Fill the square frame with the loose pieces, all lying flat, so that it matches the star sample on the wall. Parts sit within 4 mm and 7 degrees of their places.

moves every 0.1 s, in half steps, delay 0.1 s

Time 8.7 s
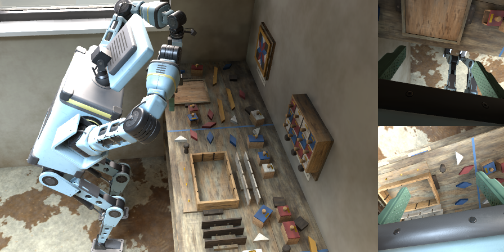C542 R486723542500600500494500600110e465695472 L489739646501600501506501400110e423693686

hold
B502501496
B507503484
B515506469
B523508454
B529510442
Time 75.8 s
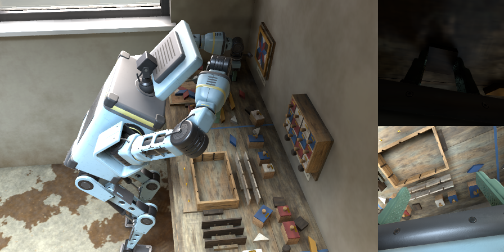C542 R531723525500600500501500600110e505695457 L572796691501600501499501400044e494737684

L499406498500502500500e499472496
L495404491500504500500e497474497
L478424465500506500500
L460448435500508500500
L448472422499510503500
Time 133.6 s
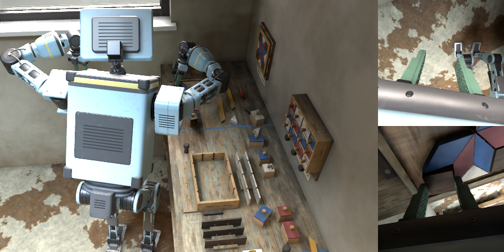C542 R486792668472594479513482403043e543748614 L359773659500600500592500460049e294729618

hold
hold
R500502500498500501500
hold
hold
R500502500500500500510
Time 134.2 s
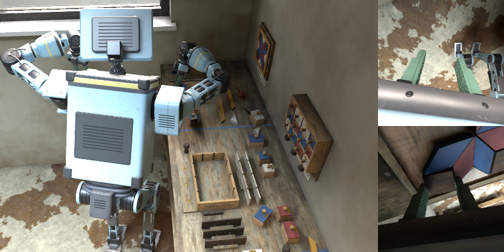C542 R487792668471593479513482403043e543748614 L359773659500600500592500460049e294729618

R500502500500500500506
hold
hold
hold
hold
R500466500
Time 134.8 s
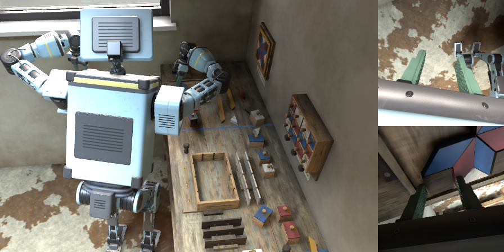C542 R487792668471593479513482403049e543748614 L359773659500600500592500460049e294729618

R504428501502498499495
R521404500508484499500
R544404494513468500500
R582430488517458501500
R614464482519454500500e550466446
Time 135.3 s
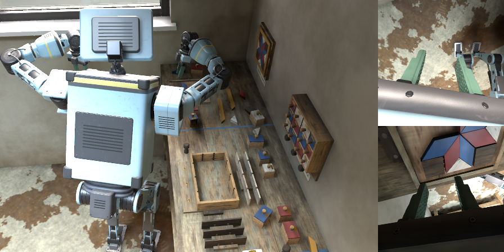C542 R491774667474595480524487404044e544740613 L359773659500600500592500460049e294729618

R630490479518452498500e553474437
R628498480518452496500
R629500482518450496500
R628504480515450495500
R630500479515450495500
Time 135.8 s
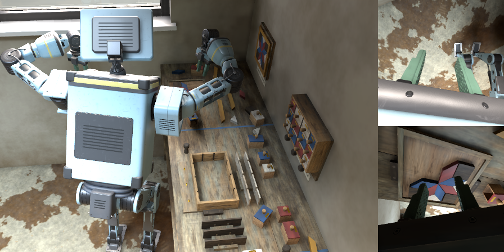C542 R524770662483598488563501423044e557737598 L359773659500600500592500460049e294729618

R630500479513450494500
R630502481513450494500
R629504482513450494500e520494458
R628512480512450492500
R622526481511450490500
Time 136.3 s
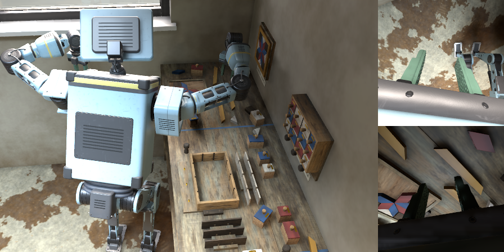C542 R559770657491599494591506459044e563737585 L359773659500600500592500460049e294729618

R590556486510454491500
R553578493506462492500
R520576498503478495500
R504558501
R500534500
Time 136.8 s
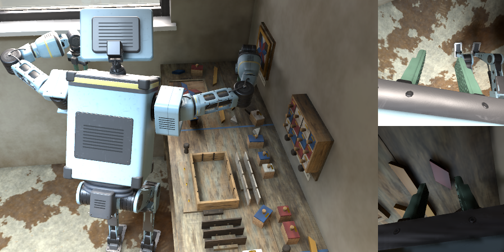C542 R580785653499600500600501494044e566741578 L359773659500600500592500460049e294729618

hold
R498500501
hold
hold
hold
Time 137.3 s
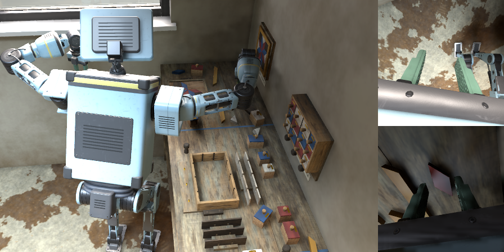C542 R580789653499600500600501494044e566743578 L359773659500600500592500460049e294729618

R500518500
R499536498502502499500
R499538498
R502524499
R500514500
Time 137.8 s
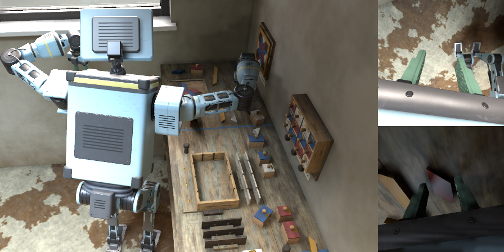C542 R580795653500600501600500493044e567744577 L359773659500600500592500460049e294729618

hold
R500502500
R500500500500500500480
hold
hold
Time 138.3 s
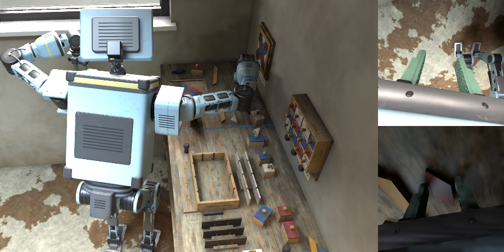C542 R580797653500600501600500493036e567745576 L359773659500600500592500460049e294729618

hold
hold
R500500500500500500491
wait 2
R500466500
R500430500
R500408500500502500500
R496404501498504501500
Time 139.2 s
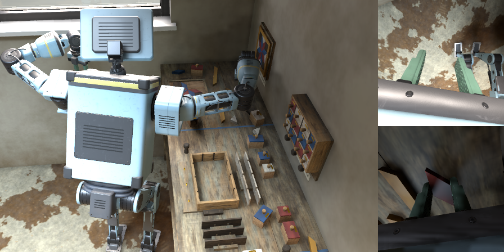C542 R580789653500600501600500493030e567743577 L359773659500600500592500460049e294729618

R475410506498510501500e494468519
R447426511500516500500e494472519
R423452515499520498500e493484517
R407474518500522500500e492492521
R401492519500520500500e492496526
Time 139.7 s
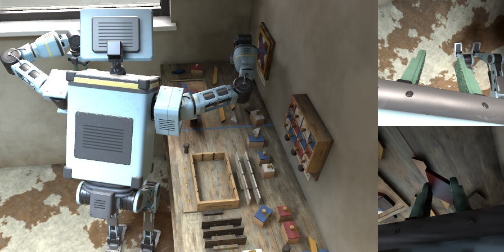C542 R569768655500600501598500482030e565737581 L359773659500600500592500460049e294729618

R399498520500520500500e490498526
R397502521499520503500e488496533
R401500519499520503500
R399500520500522500500
R399502520500522500500
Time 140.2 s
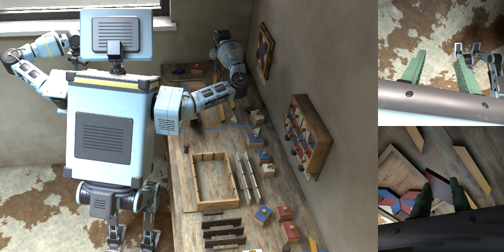C542 R542767661500600500593500464030e562736589 L359773659500600500592500460049e294729618

R399502518501520502500
R401506519501520502500
R403520519500520500500
R415538517500520500500e472506538
R442564510500518500500
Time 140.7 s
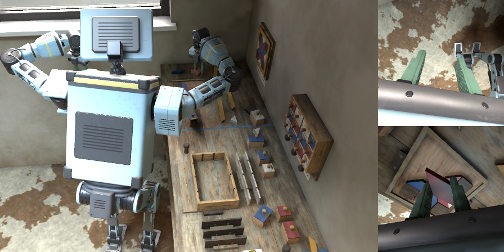C542 R516769666500600500585500447030e554736602 L359773659500600500592500460049e294729618

R472580505500514500500
R492576501
R499560498
R502532499
R500510500
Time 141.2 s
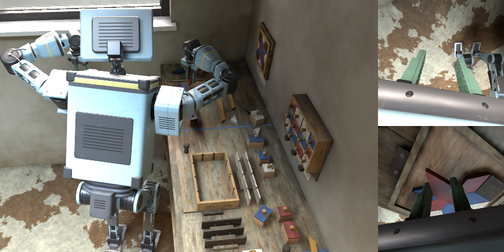C542 R507787667500600500579500438030e552742605 L359773659500600500592500460049e294729618

R500500500
hold
hold
R501506502
R501512504501500502500
R501518502
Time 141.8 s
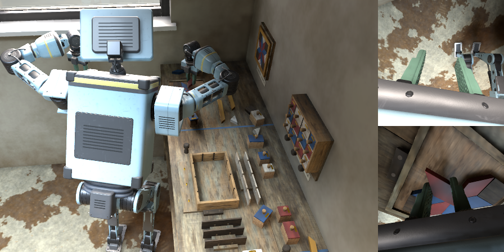C542 R507789667500600500579500439030e552743604 L359773659500600500592500460049e294729618

R500522500
R499520498
R499516496
R497508499
R497506499
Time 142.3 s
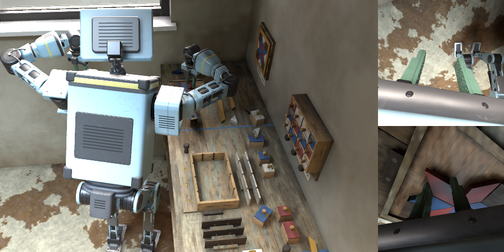C542 R507794667499600500579501439030e552745604 L359773659500600500592500460049e294729618

hold
hold
hold
R500500500500500500510
R500500500500500500506
hold
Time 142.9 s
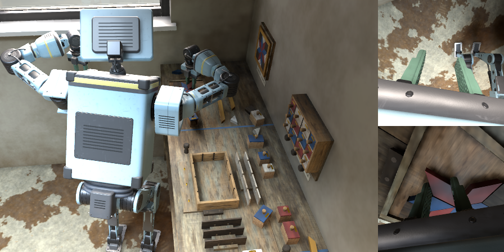C542 R507795667499600500579501439039e552746604 L359773659500600500592500460049e294729618

hold
hold
hold
R500468500
R499432503500502500508
R497404509500504500500e489452512
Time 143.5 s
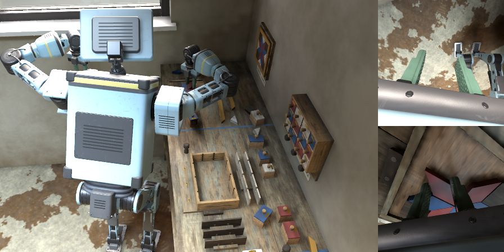C542 R507792667499600500579501439036e552745604 L359773659500600500592500460049e294729618

R490400520500508500500
R473418553499514498500
R458450585499518498500
R450478605500518500500
R447496608500518500500
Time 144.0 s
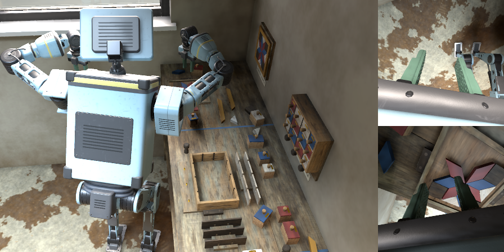C542 R502770678500600500572500431044e542734614 L359773659500600500592500460049e294729618

R452514598500516500500
R457524588502514499500
R466544572502514499500
R479568547501512497500
R493578523501508497500
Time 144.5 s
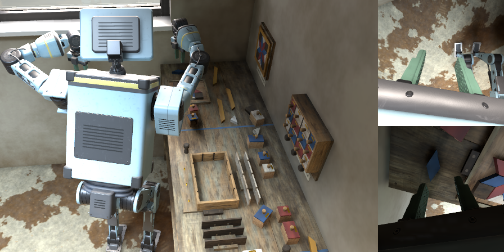C542 R489774702499600499562500421044e515733630 L359773659500600500592500460049e294729618

R499570509502504499500
R501546502
R500520500
hold
hold
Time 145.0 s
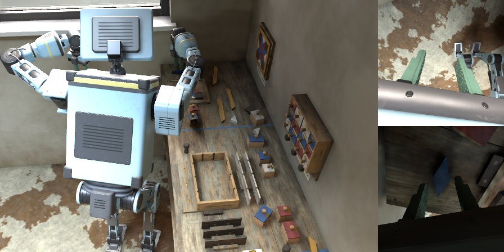C542 R488789705500600500558500419044e512740632 L359773659500600500592500460049e294729618

hold
R500518500
R499532498500502500500
R499534498
R500522500
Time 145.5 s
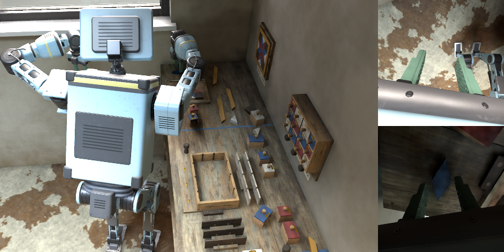C542 R488793705500600500558500418044e513742632 L359773659500600500592500460049e294729618

R500514500
R500506500
hold
hold
R500500500500500500481
hold
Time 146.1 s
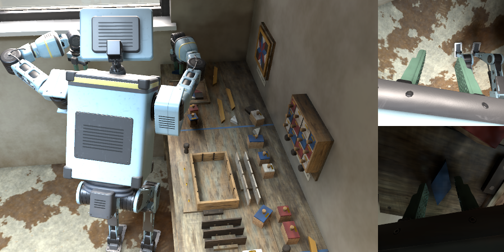C542 R488796705500600500558500418044e513744632 L359773659500600500592500460049e294729618

hold
hold
R500500500500500500491
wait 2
R500468500
R500432500
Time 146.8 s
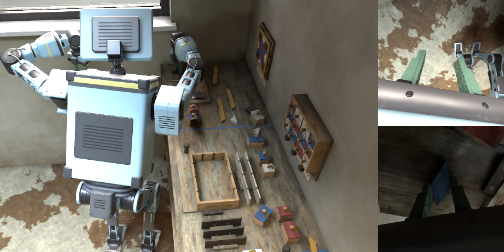C542 R488795705500600500558500418030e513744632 L359773659500600500592500460049e294729618

R500408500
R501406496500498500500
R512414477500492500500
R526428456500488500500
R542454434500486500500
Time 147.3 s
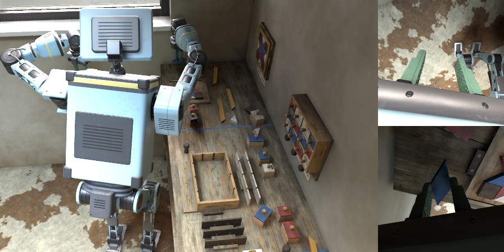C542 R490772702500600501561500421030e514733631 L359773659500600500592500460049e294729618

R548476419500486500500
R549492413498488501500
R549500413498488501500
R549504413498486501500
R549508413498486501500e578508429
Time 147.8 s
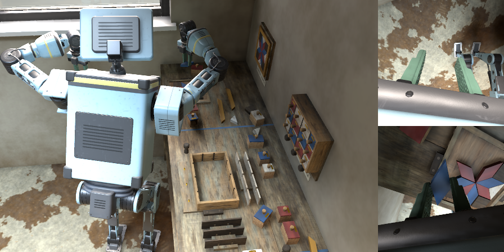C542 R502767680500600502570501429030e539733617 L359773659500600500592500460049e294729618

R549522417498486501500
R543538425498488501500
R530562448498490501500
R515580474498490501500
R506576492
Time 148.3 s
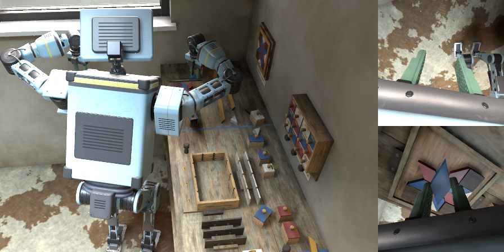C542 R513777662500600501578501437030e555738600 L359773659500600500592500460049e294729618

R501558497
R500532500
hold
hold
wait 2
R500506500
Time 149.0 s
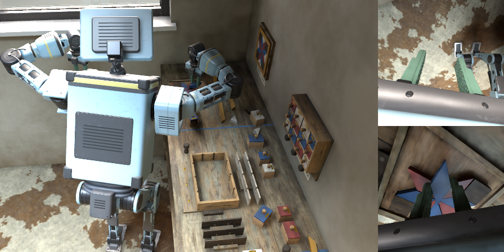C542 R513788661500600501579500438030e557743598 L359773659500600500592500460049e294729618

R500512500
R500518500500498500500
R500518500
R497514497
R495508497
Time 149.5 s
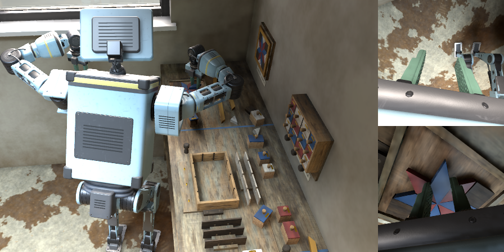C542 R513791661500600501579500439030e557744598 L359773659500600500592500460049e294729618

R495502497
R495500497
hold
hold
hold
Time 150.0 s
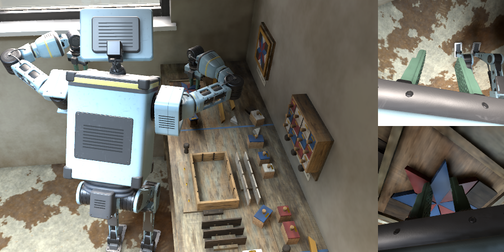C542 R512792661500600501579500439030e557745598 L359773659500600500592500460049e294729618

R500500500500500500510
R500500500500500500506
hold
hold
hold
hold
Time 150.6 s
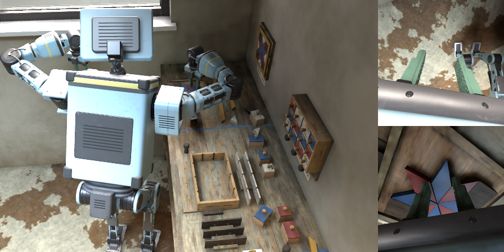C542 R512792661500600501579500439036e557745598 L359773659500600500592500460049e294729618

R500464500
R503426497500498500500
R517404480500486500500e511458482
R535406457500472500500
R558432427500464500500
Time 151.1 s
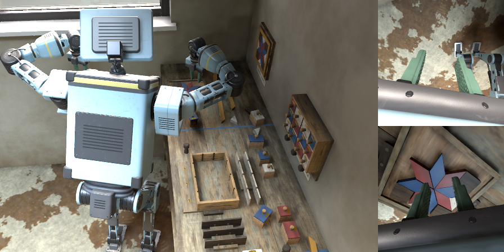C542 R515776658500600501584500445036e558740597 L359773659500600500592500460049e294729618

R575470406498460501500
R584492395498460501500
R584500395498460501500
R583506393498460501500
R581516398498460501500
